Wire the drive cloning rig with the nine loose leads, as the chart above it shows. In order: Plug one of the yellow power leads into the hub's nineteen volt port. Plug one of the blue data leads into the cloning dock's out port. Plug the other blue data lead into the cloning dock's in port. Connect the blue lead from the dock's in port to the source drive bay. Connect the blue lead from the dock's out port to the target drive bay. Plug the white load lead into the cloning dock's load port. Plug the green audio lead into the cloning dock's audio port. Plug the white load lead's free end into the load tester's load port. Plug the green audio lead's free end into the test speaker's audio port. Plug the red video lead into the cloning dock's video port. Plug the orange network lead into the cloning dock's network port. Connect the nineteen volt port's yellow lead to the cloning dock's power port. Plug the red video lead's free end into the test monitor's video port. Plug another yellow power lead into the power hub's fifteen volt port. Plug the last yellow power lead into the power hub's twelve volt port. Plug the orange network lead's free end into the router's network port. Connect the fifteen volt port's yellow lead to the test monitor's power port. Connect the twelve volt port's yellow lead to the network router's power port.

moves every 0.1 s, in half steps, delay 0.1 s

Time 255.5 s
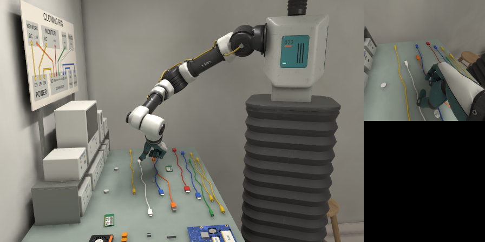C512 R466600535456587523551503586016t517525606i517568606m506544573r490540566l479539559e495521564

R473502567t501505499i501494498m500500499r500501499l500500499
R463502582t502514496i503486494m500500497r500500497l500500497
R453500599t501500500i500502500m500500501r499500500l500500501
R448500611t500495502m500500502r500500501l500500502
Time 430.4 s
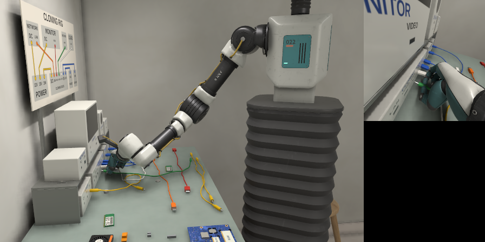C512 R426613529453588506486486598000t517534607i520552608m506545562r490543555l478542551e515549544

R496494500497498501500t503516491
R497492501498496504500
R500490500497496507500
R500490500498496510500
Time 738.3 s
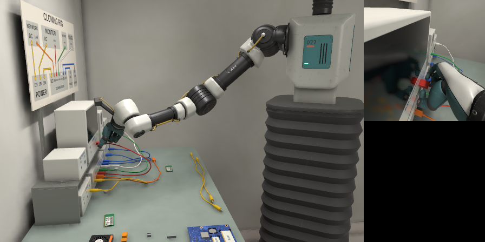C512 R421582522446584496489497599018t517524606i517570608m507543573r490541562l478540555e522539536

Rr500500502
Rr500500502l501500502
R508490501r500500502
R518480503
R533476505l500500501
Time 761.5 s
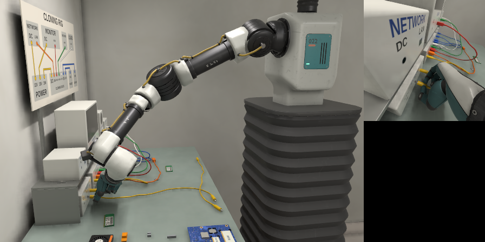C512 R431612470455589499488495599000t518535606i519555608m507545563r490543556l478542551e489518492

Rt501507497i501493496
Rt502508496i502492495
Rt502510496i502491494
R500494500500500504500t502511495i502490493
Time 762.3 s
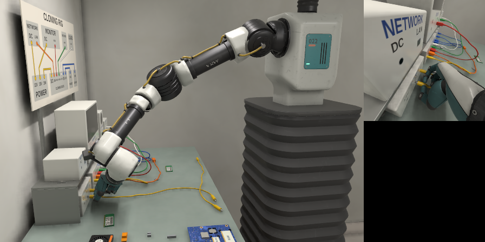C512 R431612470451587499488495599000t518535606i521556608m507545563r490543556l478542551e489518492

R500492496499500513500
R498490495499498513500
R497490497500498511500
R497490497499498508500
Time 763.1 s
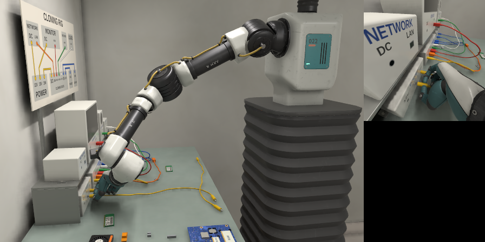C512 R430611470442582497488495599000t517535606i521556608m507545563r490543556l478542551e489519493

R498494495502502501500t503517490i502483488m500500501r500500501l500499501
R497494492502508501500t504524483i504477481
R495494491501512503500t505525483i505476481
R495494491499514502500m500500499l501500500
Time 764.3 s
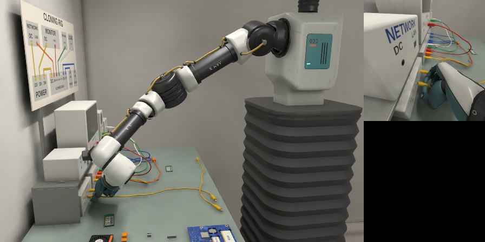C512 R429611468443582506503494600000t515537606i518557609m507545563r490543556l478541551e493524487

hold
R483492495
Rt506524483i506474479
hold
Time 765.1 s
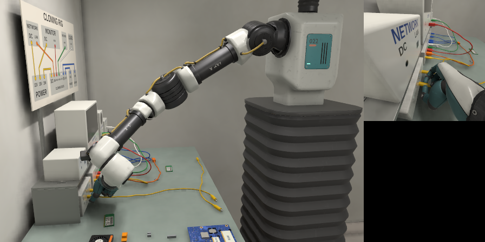C512 R428611469442582506503494600000t515538606i518557609m507545563r490543556l478541551e493524487

Rt500499500i500501500
Rt500497500i500503500
Rt500494500i499505500
Rt501492500i499507498m500499505r500498503l500500503
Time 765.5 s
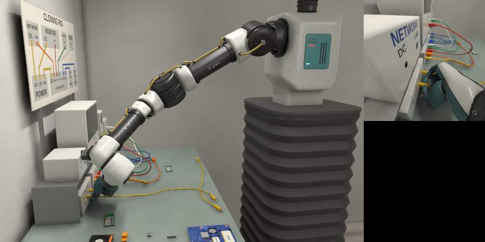C512 R428611468442581506502494600000t515537606i518559610m507545563r490543556l478541551e492523488

Rt502496500m500498507r500497504l500499503
Ri499502499m500498508r500498506l501498506
Ri500499500m499500506
Rm499501504r500500502l500500503
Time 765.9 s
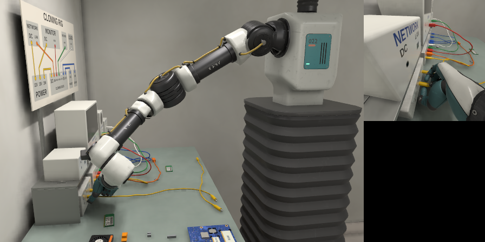C512 R428611468442581506502495600008t516530606i517565608m507543569r490540560l478540555e492523487

Rt501500501m500501503r500500502l500500502
Rr500500502l500500502
Rr500500502
Rr500500502
R506490501
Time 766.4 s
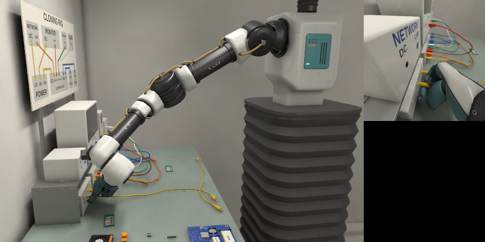C512 R428611468442581506502494600008t517531607i518564608m507543574r490540565l478539559e492523488

R515480500
R525474502
R535472504499500497500
R545472506499500493500
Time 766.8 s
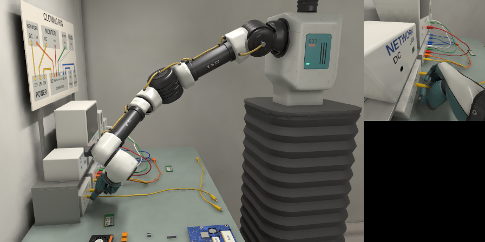C512 R431608468442581506502495600008t518531607i518564608m507543574r490540566l479539559e490520489

R556470507498502490500
R558472507499502491500
R552478505499502491500
R535484504
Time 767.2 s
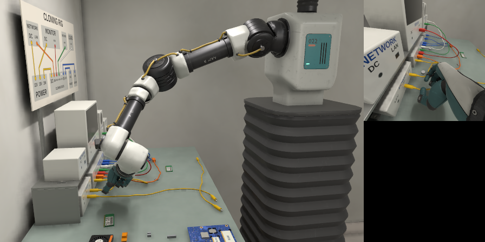C512 R441603470446584505502495600008t518531607i518564608m507543574r490540566l479539559e486510492

R517490501
hold
hold
hold
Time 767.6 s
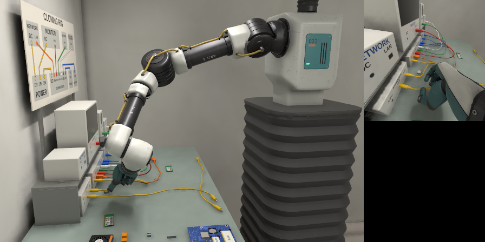C512 R444602470448585505503496600008t518531607i518564608m507543574r490540566l479539559e485506491

hold
B501502494
B502506484
B504511471
B505516460
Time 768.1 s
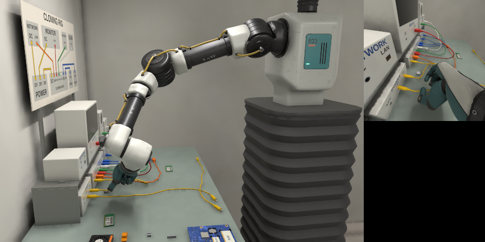C512 R444603473449586506505496600008t518531607i518564608m507543574r490540566l479539559e485506494

B507520450
B508523441
B510526433
B511528426
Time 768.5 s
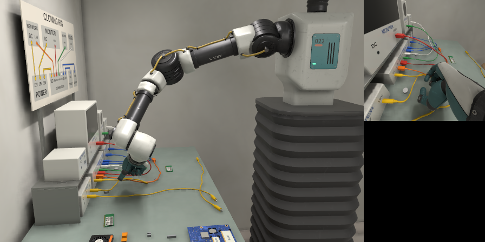C512 R450602495450585513519496598008t518531607i518564608m507543574r490540566l479539559e493506509

B512530421
B512531418
B512531419
B512531419
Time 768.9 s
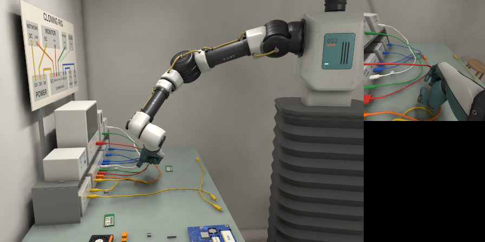C512 R465602527454585524540496592008t518531607i518564608m507543574r490540566l479539559e510506531

B511529423
B510527429
B509525436
B508522443
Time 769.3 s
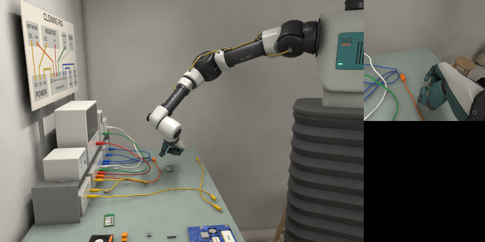C512 R486602555460585534559496580008t518531607i518564608m507543574r490540566l479539559e531506549

B507518452
B505514464
B503509476
B501504488
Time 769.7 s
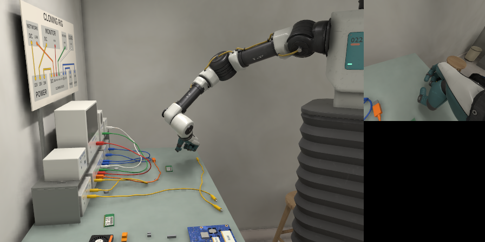C512 R503602570466585539570496571008t518531607i518564608m507543574r490540566l479539559e547506558

hold
hold
hold
R503494497500500500500
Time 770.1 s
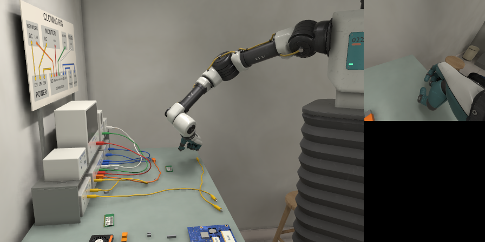C512 R505603573467586540572496570008t518531607i518564608m507543574r490540566l479539559e549506560

hold
hold
hold
R501496498
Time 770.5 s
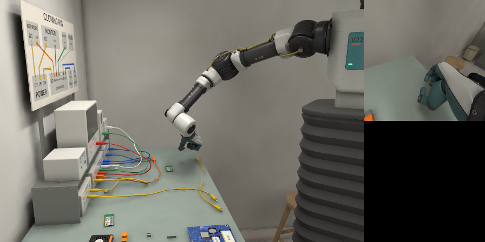C512 R505602573467586540572496570008t518531607i518564608m507543574r490540566l479539559e549506560

hold
hold
R508496492500510500500t500498500i500501500
R514496487499520502500
R524498480499532502500
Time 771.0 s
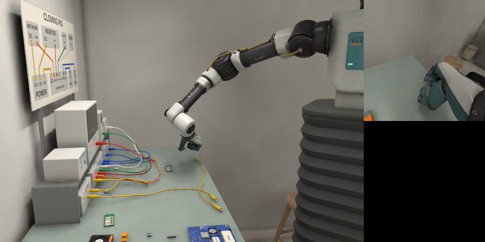C512 R506602572468586541574496567009t517530607i518564608m507543574r490540566l479539559e549506559

R527498477498542504500
R535502474498552504500
R538508477498556504500
R539524491498552504500
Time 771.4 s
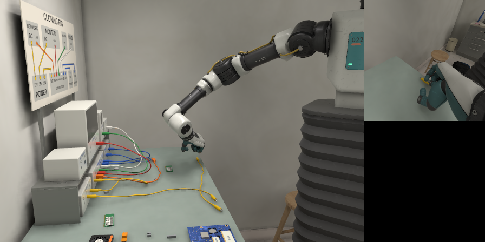C512 R512603568479586548591498542010t517529607i518565608m507543574r490540566l479539559e550511558

R535536504499546502500
R529538513499534502500
R520532513500522500500
R511516509500510500500
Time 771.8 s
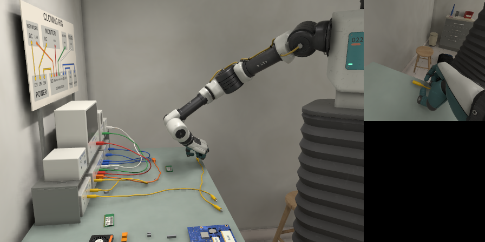C512 R518610569492586551599500515010t517529607i518565608m507543574r490540566l479539559e553520556

R506504502500504500500
hold
hold
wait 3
R502500505
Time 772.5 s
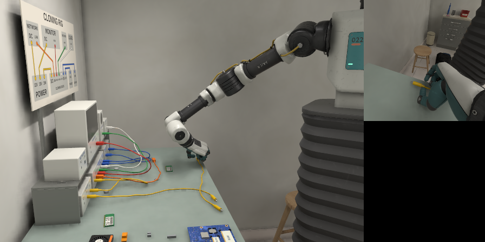C512 R519612570494586551599500512010t517529607i518565608m507543574r490540566l479539559e554522555

R505506513
R506510518
R506512518
R503512512
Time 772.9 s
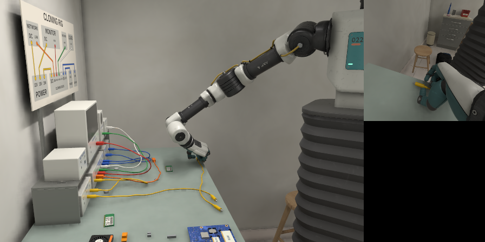C512 R520614573494586551599500512010t517529607i518565608m507543574r490540566l479539559e554523555

R503512508
R501510503
R502510501
hold
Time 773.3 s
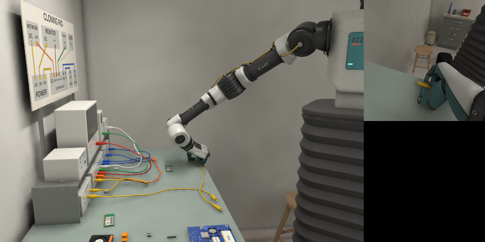C512 R520617575494586551599500512010t517529607i518565608m507543574r490540566l479539559e555526553

hold
hold
Rt500505500i501495500
hold
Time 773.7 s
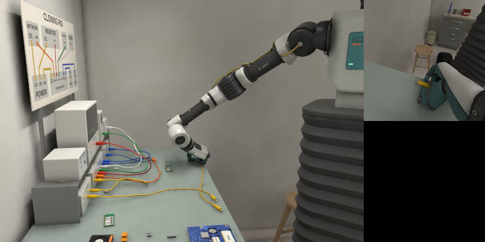C512 R520618575494586551599500512010t518529607i518565608m507543574r490540566l479539559e555527552

Ri500495500
R503498499i500495500
Rt499502500i500495500
Rt499498500i500495500
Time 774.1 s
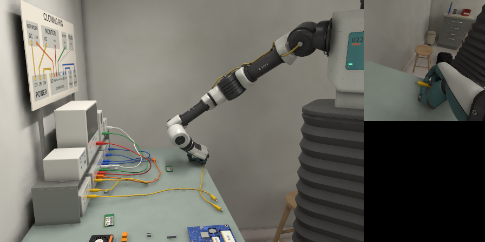C512 R520618575494586551599500512003t518533607i518558608m507543574r490540566l479539559e555527552

Rt499497500
Rt500502498i501497498m500500499
Rt500507497i501494496m500500497r500500497l500500497
Rt501510496i502492495l501500497
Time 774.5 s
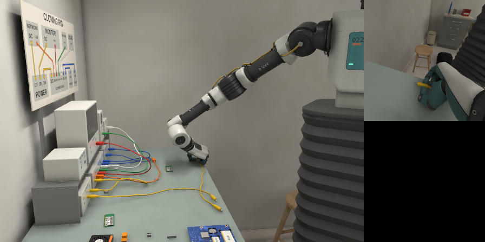C512 R520618575494586551599500512001t518533606i519555608m507543574r490540566l479539559e555527552

Rt500506498i501494497m500500497r500500497
Rt500507497i501493496m500500497r500500497l501501498
Rm500500497l500500498
Rt501509496i502491496m500500497r500500497l500500498
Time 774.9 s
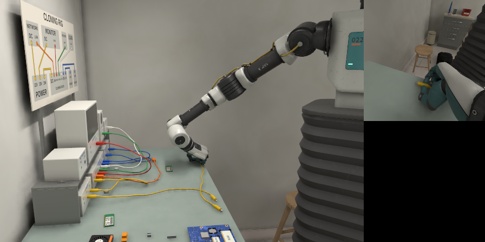C512 R520618575494586551599500512000t518535606i519555607m507544569r490540561l479540556e555527552

Rm500500497r500500497l500500498
R503494497t501510496i502490495m500500497l500501498
R503486499t500510495i501490494m500500497r500501498l500501498
R501476498t500509496i500491495m500500497r500501498l500501498
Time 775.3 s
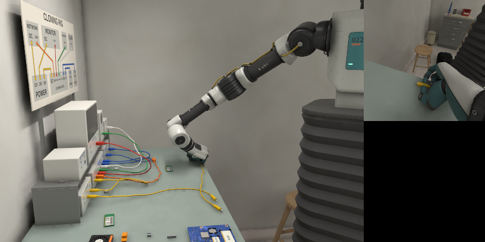C512 R520618575494586551599500512000t518534606i521555608m507544566r490540558l479540553e555527552

R500468496502498501500t500506497i498494497m500501498
R501464492504496502500t501505497i497495497m500501498r499501499l500501499
R503452484506490502500l500501499
R504440476510484502500i500496497r500501499
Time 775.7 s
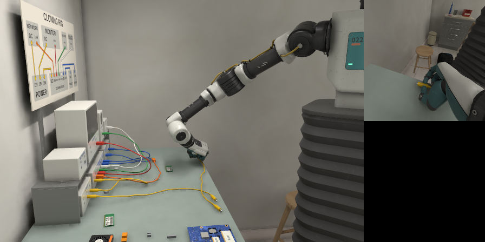C512 R520612575492585552599500514000t517534606i519555608m507545563r490541557l478542551e554522556

R504430469512480503500r500502499
R505430467512478503500t501506497i501495497
R506440472510482502500t501507497i501493496
R504456480506488501500t501508496
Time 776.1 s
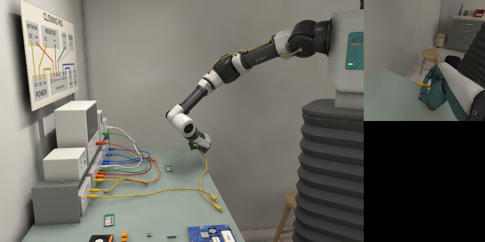C512 R520600569483581556596501528000t518535606i519555608m507545562r490543556l478542551e551509560

R502474490503494499500t502509495i502491495
R502486496t501505497i501494497
Rt501504498i501495498
hold
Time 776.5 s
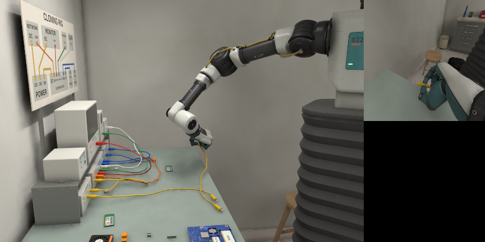C512 R520596568481580557595500532000t518535606i519555608m507545562r490543556l478542551e547502559

hold
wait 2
R503494497
hold
hold
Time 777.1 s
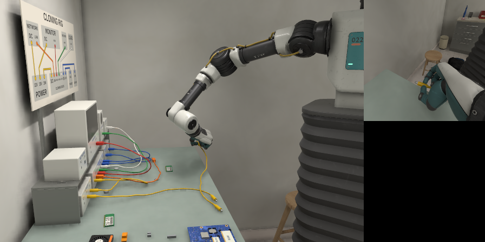C512 R521596568481580557595500532000t518535606i519555608m507545562r490543556l478542551e547502559

hold
B500499503
B501497511
B502494523
B504491536
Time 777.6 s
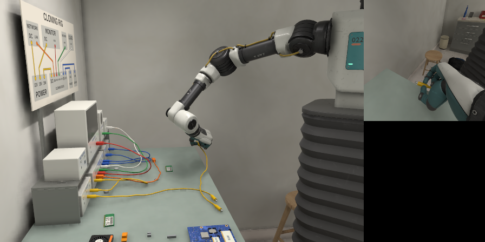C512 R520596566480580557594500533000t518535606i519555608m507545562r490543556l478542551e545501558

B505488548
B506485558
B507483567
B508481573
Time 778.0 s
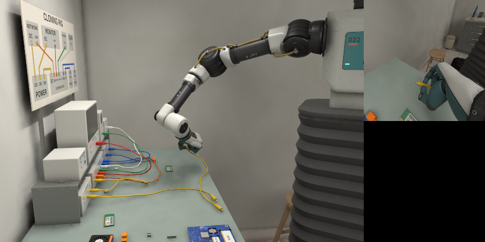C512 R504596550473580554589500545000t518535606i519555608m507545562r490543556l478542551e531502545

B508480578
B508480580
B509480581
B509480579
